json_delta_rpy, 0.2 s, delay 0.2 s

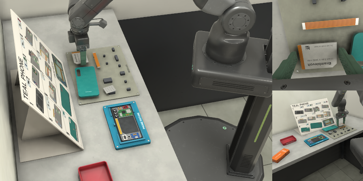R 607 39 25, 0 0 -100, -41 91 0, 79. Camera 285 1229 1060, 6 -71 -71, -99 -14 6

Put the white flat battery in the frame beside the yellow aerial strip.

{"arm": {"grip": 0.69}}
